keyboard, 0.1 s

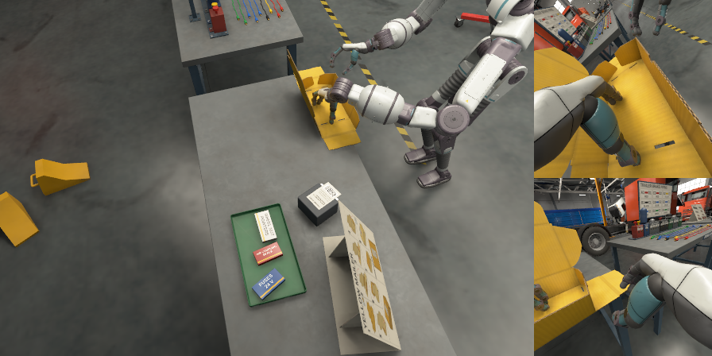R 271 1299 1613, -54 73 -42, -76 -19 63, 56, tips 21 20 153, 30 95 155, 6 96 154. L 174 1329 1336, -12 99 -4, 39 1 -92, 119, tips 22 13 151, 30 -129 154, 6 -130 154. Base. Camera 2149, -6 81 58, 100 8 0

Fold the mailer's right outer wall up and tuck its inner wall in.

R> a1 f2 w2 k4 e5 L> x12
